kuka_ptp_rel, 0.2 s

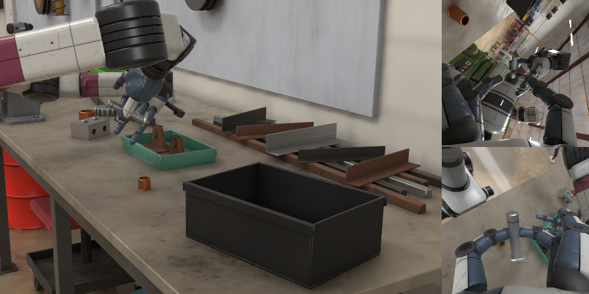R joints 115 45 72 107 -37 -58 -22, 462 -58 189, -24 67 -70, 50 71 50, 11, tips 0 -17 128, 23 77 145, 0 12 130, -23 88 141. L joints 75 20 115 50 151 98 -57, 560 23 185, -55 -83 -5, 43 -34 84, 43, tips 0 31 145, 23 -103 129, 0 -30 146, -23 -103 129. Torso joints 202. Camera -52 -1378 470, 49 84 -25, 86 -50 1

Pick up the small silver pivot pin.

R: PTP_REL {A1 -1.52, A2 -1.35, A3 1.40, A4 -2.13, A5 1.79, A6 -0.22, A7 -2.93}
R: GRIP(0.0)
L: PTP_REL {A1 -0.49, A2 0.27, A3 -0.04, A4 2.13, A5 -0.04, A6 -1.66, A7 0.49}
L: GRIP(43.8)
